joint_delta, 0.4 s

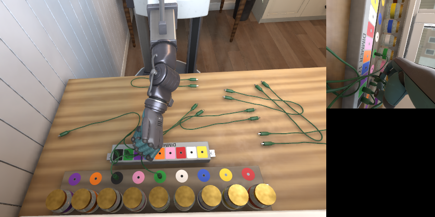R joints -8 78 103 -53 -26 -7, 792 15 78, 45 -69 -57, 84 55 0, 0, tips 17 36 105, 19 56 103, 7 32 69, -8 28 64, -17 31 56. Torso joints 609. Base. Camera 964 145 582, -55 -11 -83, -13 99 -5

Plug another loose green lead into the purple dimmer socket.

R487463503295505664500t502511493i502490494m500501501r500500499l501500501 B500500500
